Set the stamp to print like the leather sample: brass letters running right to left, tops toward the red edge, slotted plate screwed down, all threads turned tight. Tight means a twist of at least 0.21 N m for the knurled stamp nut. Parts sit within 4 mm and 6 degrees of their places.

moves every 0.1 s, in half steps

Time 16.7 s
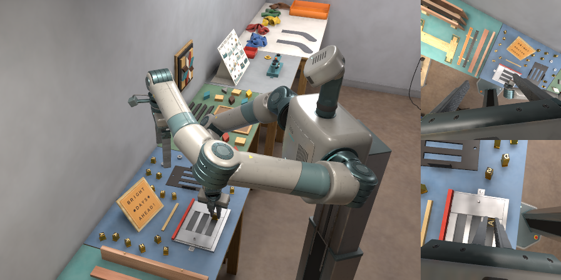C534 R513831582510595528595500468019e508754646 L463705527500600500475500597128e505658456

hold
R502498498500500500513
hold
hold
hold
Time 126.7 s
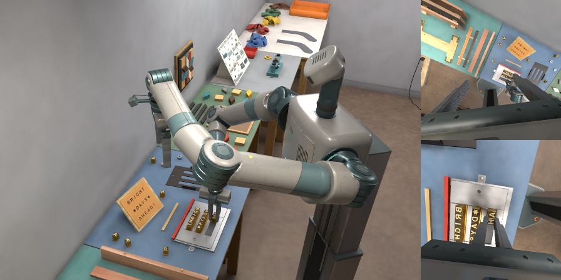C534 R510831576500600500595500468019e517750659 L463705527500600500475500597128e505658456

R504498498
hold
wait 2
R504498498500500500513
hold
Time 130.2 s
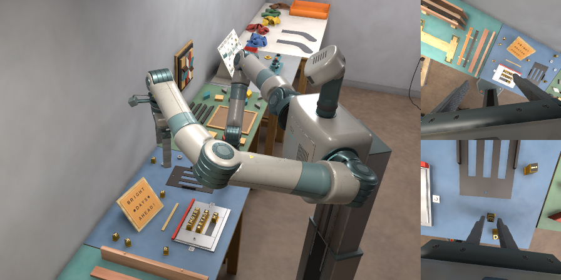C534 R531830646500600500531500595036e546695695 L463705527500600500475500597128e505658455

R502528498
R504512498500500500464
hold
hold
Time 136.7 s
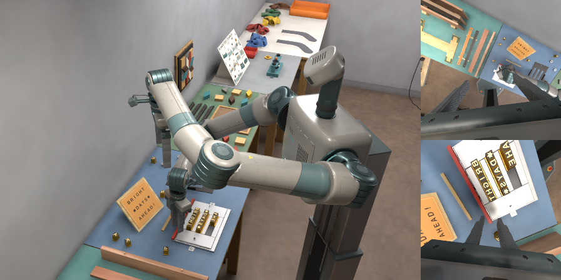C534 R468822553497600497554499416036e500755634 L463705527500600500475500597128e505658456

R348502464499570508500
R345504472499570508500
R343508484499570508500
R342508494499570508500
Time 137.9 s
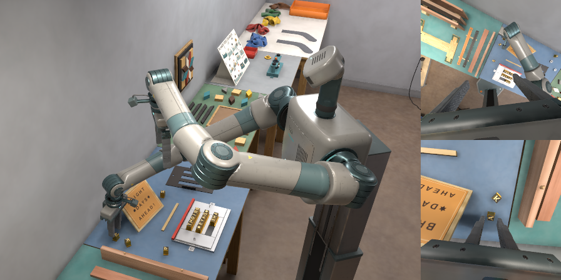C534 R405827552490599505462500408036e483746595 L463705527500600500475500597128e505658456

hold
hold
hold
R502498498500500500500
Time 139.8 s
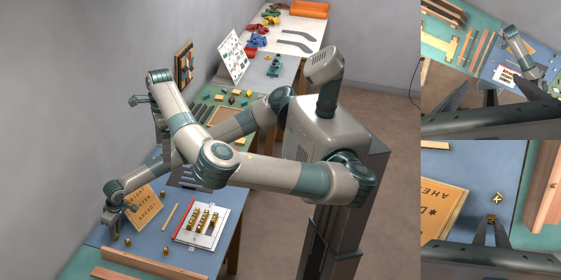C534 R405834552489599505462500408019e484747592 L463705527500600500475500597128e505658456

R504454500
R508436499500498502500
R516432497500494500500
R538440494500484500500
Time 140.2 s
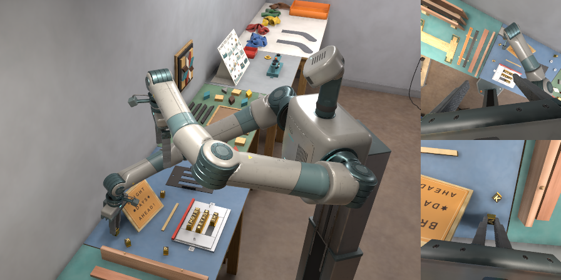C534 R406824552489599504463500407019e484746597 L463705527500600500475500597128e505658456

R567454492500472500500
R605470491500454500500e533534582
R637480493500440498500
R658486500500430498500
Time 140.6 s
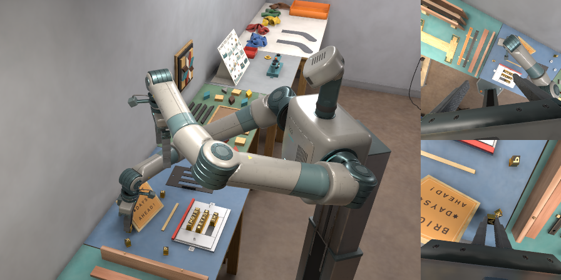C534 R423819551487599502490500401019e488750611 L463705527500600500475500597128e505658456

R670490507500424498500
R675496515500422498500
R677498519500420496500
R675500525500420496500
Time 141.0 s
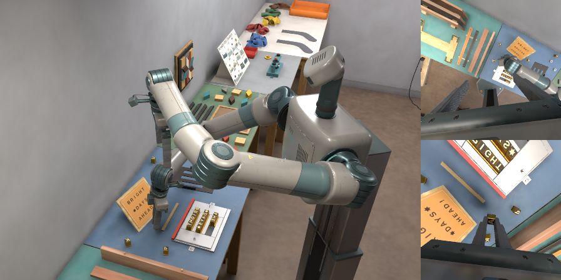C534 R452818554487599496535501406019e497753631 L463705527500600500475500597128e505658456

R674502529500420496500
R674504533500420498500
R676508535500420498500
R670510533500422498500
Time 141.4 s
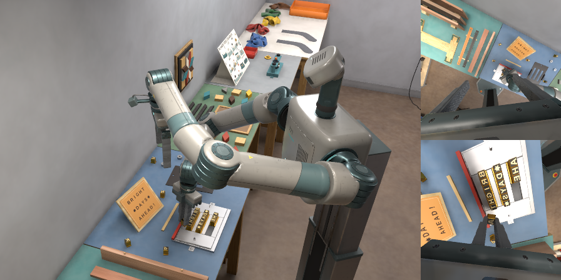C534 R481819560491599491573501432019e506751647 L463705527500600500475500597128e505658456

R663510528500426498500
R639508521500436498500
R611508515500450498500
R572506509500468498500
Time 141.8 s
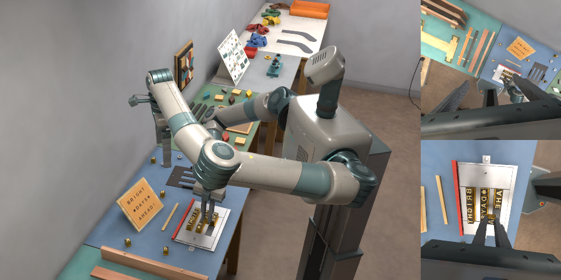C534 R502821564494599489592501460019e513750656 L463705527500600500475500597128e505658456

R542504503500480498500
R520500501
hold
hold
hold
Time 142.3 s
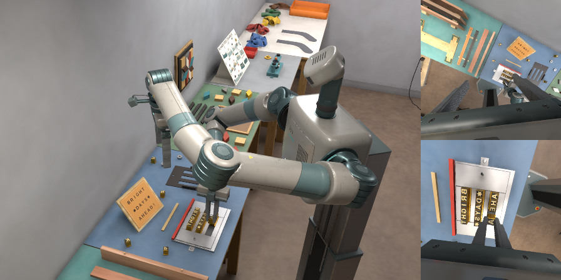C534 R507821565496599488595500468019e515750657 L463705527500600500475500597128e505658456

R504508498
R504520500
R504532500
R504536502
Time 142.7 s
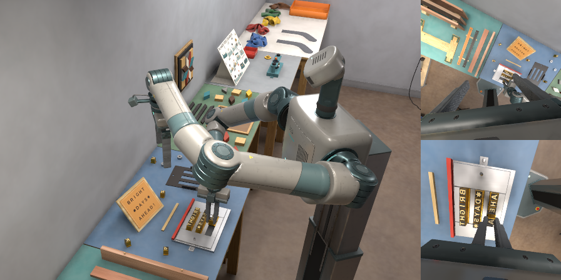C534 R507824565496599488595500468019e516751657 L463705527500600500475500597128e505658456

R504534502
R504526502
R504518502
R504512500
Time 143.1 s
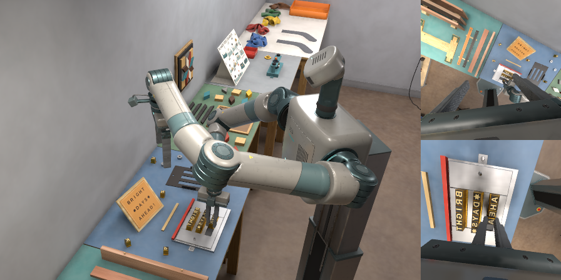C534 R507830566496599488595500468019e517753657 L463705527500600500475500597128e505658456

hold
hold
hold
hold
R502498498500500500513
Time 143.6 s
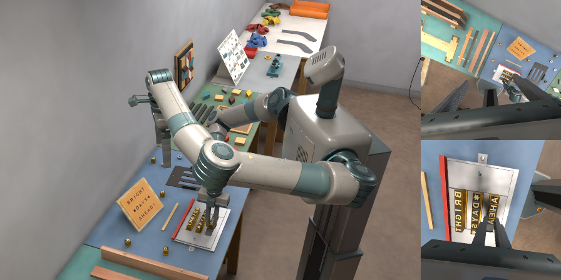C534 R507831566496599488595500468019e518753657 L463705527500600500475500597128e505658456

hold
hold
hold
R502488498
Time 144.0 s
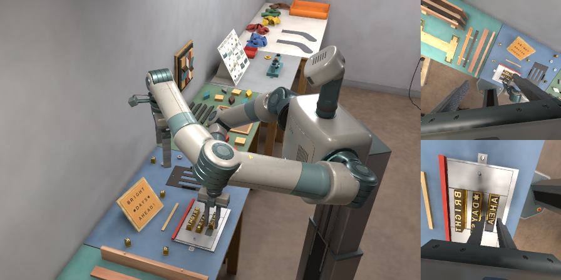C534 R507831566496599488595500468032e518753657 L463705527500600500475500597128e505658456

R502472498
R502458502
R504456506
R506464524502498500500
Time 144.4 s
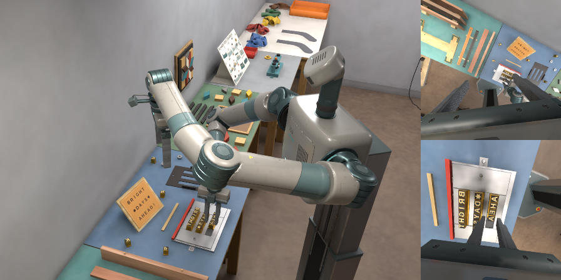C534 R507825567496599488595500468032e517751658 L463705527500600500475500597128e505658456

R511474551e507454543
R519482585504494498504
R528488620504492498500
R543492647506490498500
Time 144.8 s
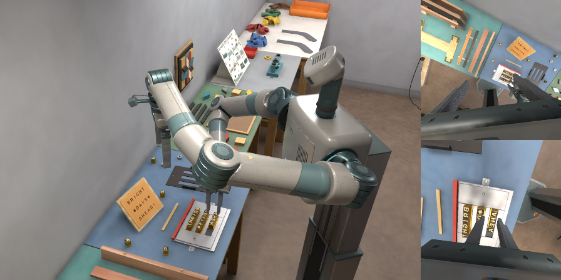C534 R510822582497599490596500471036e520741669 L463705527500600500475500597128e505658456

R554494662506490498500
R566496667506490498500
R572500663506488498500
R582504660508488497500
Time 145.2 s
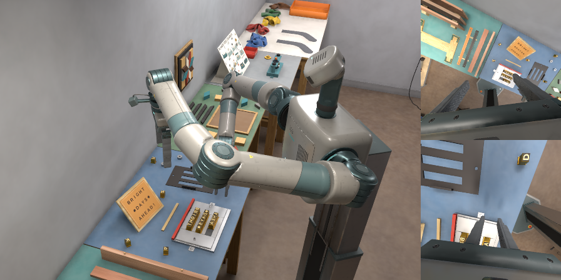C534 R520822610498600494597500478036e535719687 L463705527500600500475500597128e505658456

R588508656508488499500
R597512648508488499500
R601514641506490498500
R596514622506490498500
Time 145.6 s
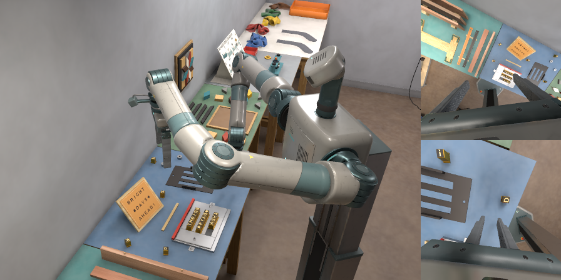C534 R536824636499600498599500484036e545697694 L463705527500600500475500597128e505658456

R584512598506492498500
R564510568504494498500
R542506539
R523502519
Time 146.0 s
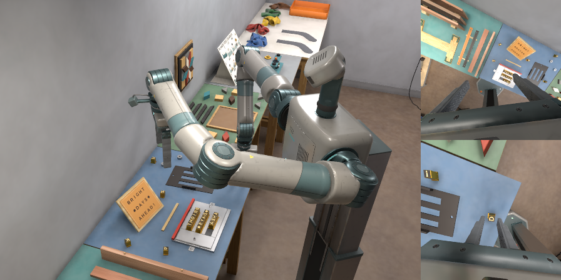C534 R546826648500600499599500488036e548689695 L463705527500600500475500597128e505658456

hold
hold
hold
R502514500
R500530500502498500500
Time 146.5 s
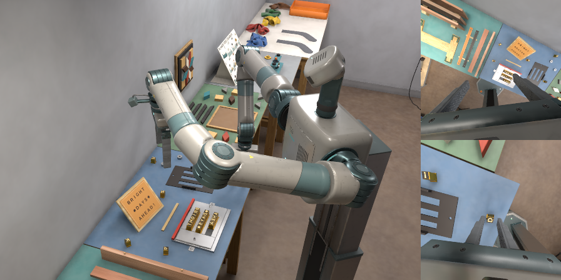C534 R546827648500600500599500487036e548689695 L463705527500600500475500597128e505658456

R502540500
R502540500
R502528500
R502514500500500500464
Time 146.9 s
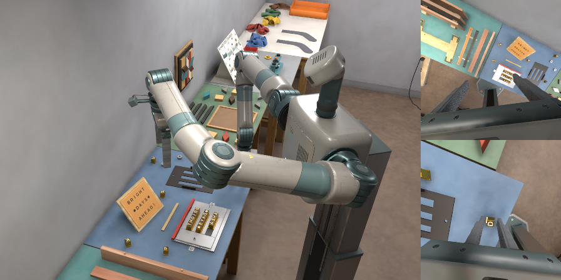C534 R546833649500600500599500488036e547695695 L463705527500600500475500597128e505658456

hold
hold
hold
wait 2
R502494498
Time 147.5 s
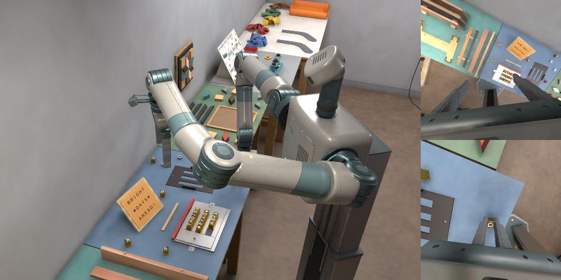C534 R546834649501600500599499488019e547696695 L463705527500600500475500597128e505658456

R502476498
R502456498
R500440496500496502500
R497434492500492502500
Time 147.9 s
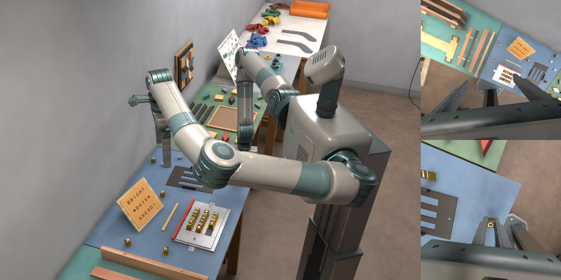C534 R546827648500600500599500489019e548691695 L463705527500600500475500597128e505658456

R483442477500476500500
R468456462500458500500
R450472441500436500500
R435482424500416500500
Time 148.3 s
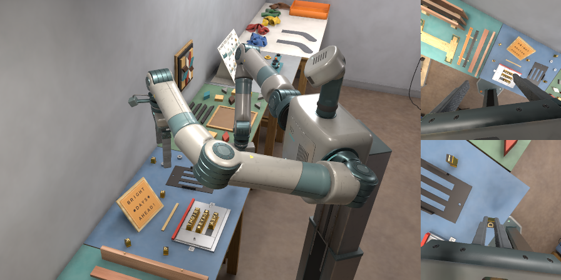C534 R540820642500600500599500516019e547687695 L463705527500600500475500597128e505658456

R426488411500402500500
R422490403498394500500
R422492399498392500500
R422494397498390502500e454608469
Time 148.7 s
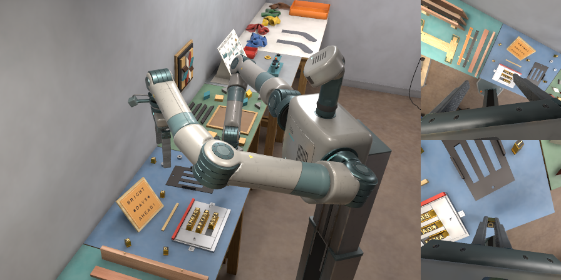C534 R526819625501600500571499570019e543701694 L463705527500600500475500597128e505658456

R427496395500390502500e442610460
R431496393500390502500
R437498390500390502500
R443500388500390502500
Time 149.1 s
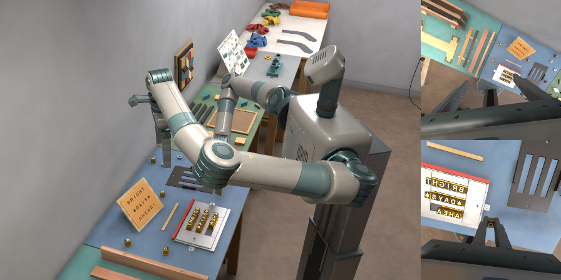C534 R514819607500600500514500599019e533720686 L463705527500600500475500597128e505658456

R449500385500390502500
R456502381500390502500
R466502378500390500500
R474504376500392500500
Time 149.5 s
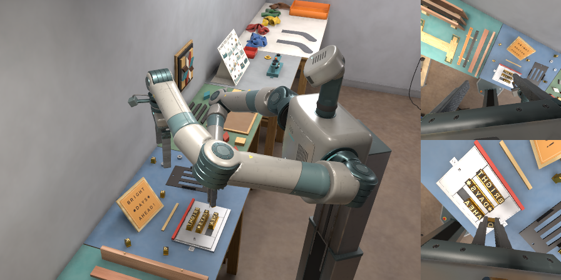C534 R507820587500600500451500587019e519735671 L463705527500600500475500597128e505658456

R482504375500394500500
R490506377500400502500
R499506392500414502500
R504504412500432502500
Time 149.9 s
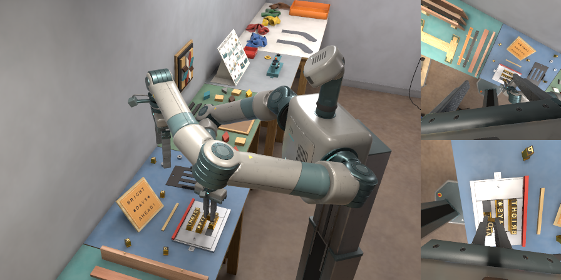C534 R505821569500600500414500552019e506745653 L463705527500600500475500597128e505658456

R506502442500454500500
R504500466498474500500
R503498484498488500500
hold
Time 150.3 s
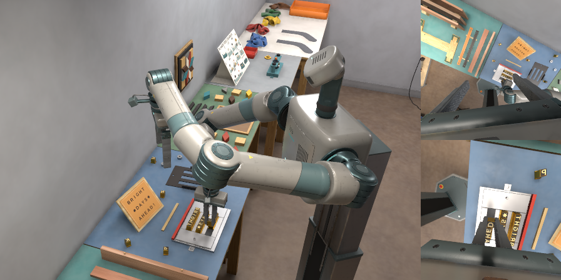C534 R505821561500600500405500532019e501747645 L463705527500600500475500597128e505658456

hold
hold
hold
R502508496
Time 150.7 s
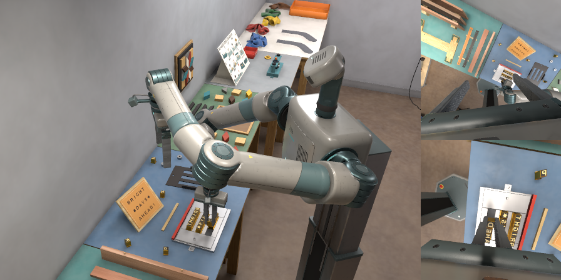C534 R505822561500600499405500532019e501747645 L463705527500600500475500597128e505658456

R502520496
R504534498
R504538502
R504534502
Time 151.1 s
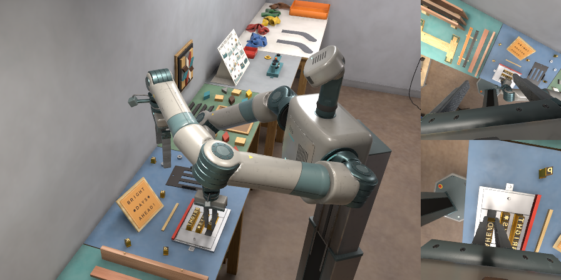C534 R506826561500600500405500532019e502749645 L463705527500600500475500597128e505658456

R504526502
R502518500
R502512500502500500500
hold
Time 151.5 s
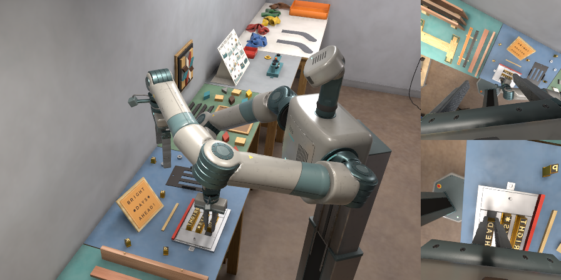C534 R506831561500600500405500532019e504750645 L463705527500600500475500597128e505658456

hold
hold
R504498500500500500513
hold
hold
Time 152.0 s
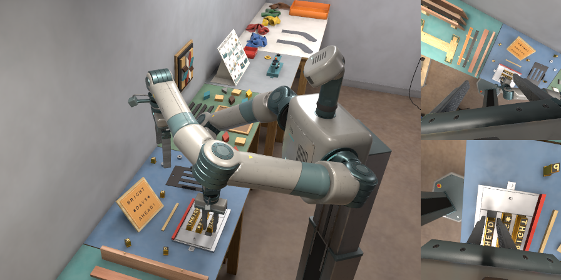C534 R506831561500600500405500532032e504750645 L463705527500600500475500597128e505658456

R502498498
R502496498
R500480498
R502462498
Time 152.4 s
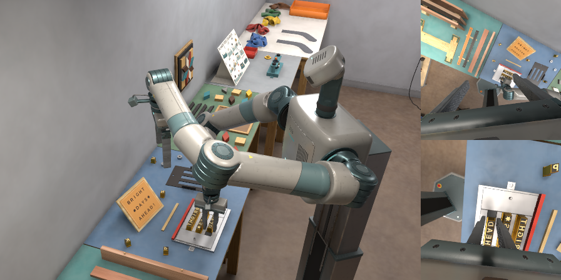C534 R506830561500600500405500532032e503750645 L463705527500600500475500597128e505658456

R502454502500502500500
R503458512500504500500
R502470536500512500500
R500478564500520500504
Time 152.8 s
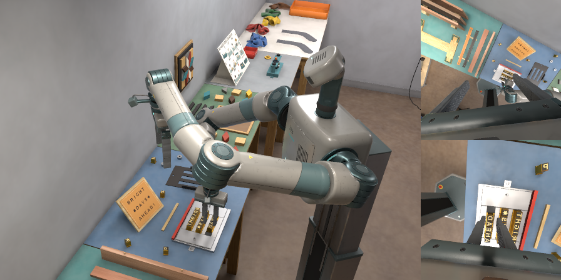C534 R506823565500600500407500536032e503746647 L463705527500600500475500597128e505658456

R499486602500532500500
R502490632500540500500
R500494654502548500500
R502494664502552500500
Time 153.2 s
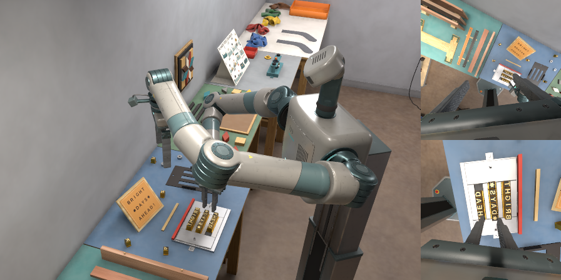C534 R505822587500600500418500557036e513736666 L463705527500600500475500597128e505658456

R499496668500554500500
R499496670500554500500
R499498672500554500500
R499500672502554500500
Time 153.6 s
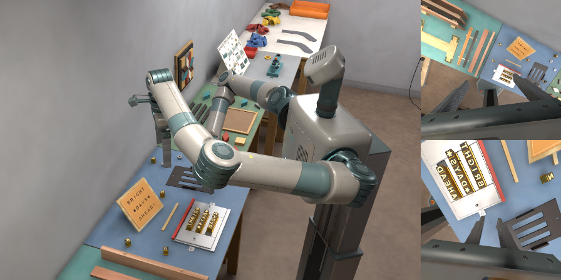C534 R504822617501600500440501580036e529717685 L463705527500600500475500597128e505658455

R499504672502554500500
R499506670500552500500
R499508670500552500500
R499508670500552500500
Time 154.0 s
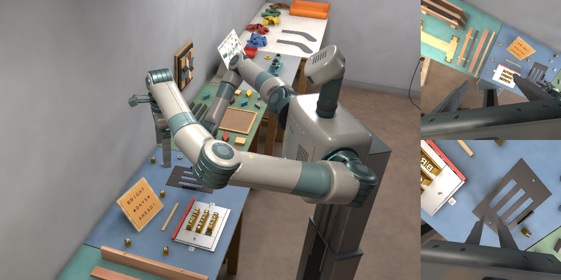C534 R503823646501600499468501595036e541699693 L463705527500600500475500597128e505658455

R499510666502552500500
R500512656502550502500
R500510632502542502500
R499508606502532502500
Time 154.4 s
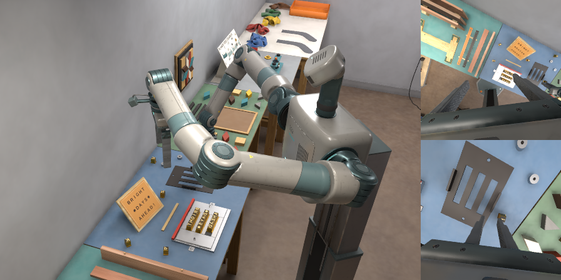C534 R503826672500600499496501600036e547689695 L463705527500600500475500597128e505658455

R500504568502522500500
R502502538
R503500514
hold
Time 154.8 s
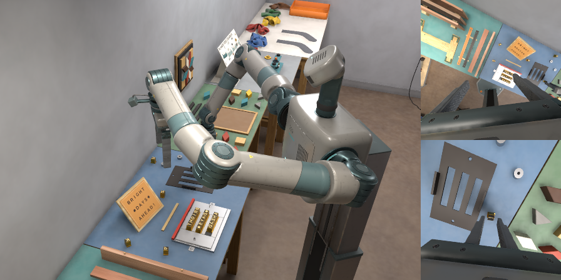C534 R502826679501600500503500600036e548688695 L463705527500600500475500597128e505658455

hold
hold
R502514498500502500500
R502528498
R502540498
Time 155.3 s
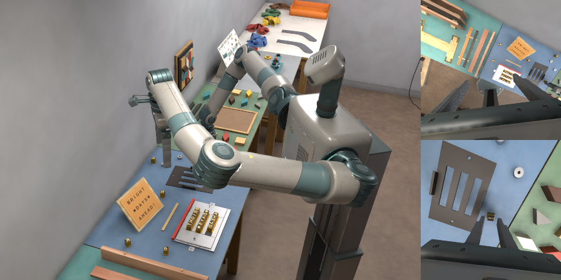C534 R502828679501600500504500600036e547690695 L463705527500600500475500597128e505658455

R500538498
R500526498
R502510498500500502464
hold
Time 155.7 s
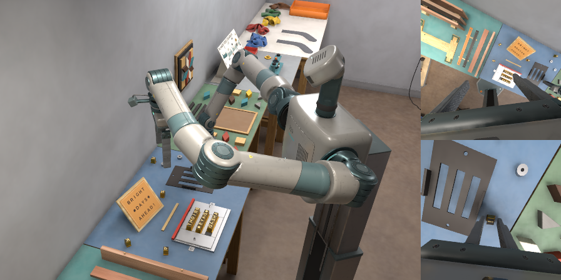C534 R502834679501600500504500600029e545694695 L463705527500600500475500597128e505658455

hold
hold
hold
hold
R502494498
